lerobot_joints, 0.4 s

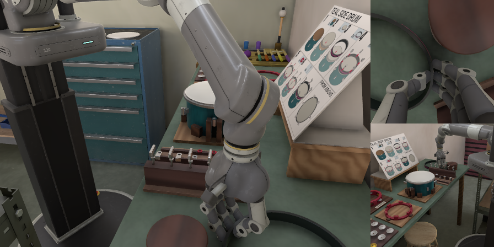R joints -24 82 -49 60 40 71 138, 762 12 23, 0 0 -100, -100 4 0, 0, tips 0 -12 175, 30 7 177, 0 10 177, -30 7 177. Torso joints 891. Base. Camera 954 -342 468, -59 65 -47, 75 66 -2
{"j1.pos": -23.9, "j2.pos": 82.2, "j3.pos": -49.3, "j4.pos": 59.7, "j5.pos": 39.8, "j6.pos": 71.0, "j7.pos": 137.9, "grip.pos": 0, "thumb_x.pos": 0.0, "thumb_y.pos": -12.5, "thumb_z.pos": 174.7, "index_x.pos": 30.3, "index_y.pos": 6.6, "index_z.pos": 177.4, "middle_x.pos": 0.0, "middle_y.pos": 10.3, "middle_z.pos": 177.5, "ring_x.pos": -30.3, "ring_y.pos": 7.3, "ring_z.pos": 176.9, "t1.pos": 891.2, "forward.pos": 0.0, "left.pos": 0.0, "turn_left.pos": 0.0}

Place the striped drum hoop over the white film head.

{"j1.pos": -26.2, "j2.pos": 76.1, "j3.pos": -50.1, "j4.pos": 64.7, "j5.pos": 36.6, "j6.pos": 73.5, "j7.pos": 134.7, "grip.pos": 0, "thumb_x.pos": 0.0, "thumb_y.pos": 12.7, "thumb_z.pos": 161.3, "index_x.pos": 30.3, "index_y.pos": -8.0, "index_z.pos": 170.7, "middle_x.pos": 0.0, "middle_y.pos": -4.6, "middle_z.pos": 170.7, "ring_x.pos": -30.3, "ring_y.pos": -5.7, "ring_z.pos": 171.0, "t1.pos": 891.3, "forward.pos": -0.1, "left.pos": 0.0, "turn_left.pos": 0.0}
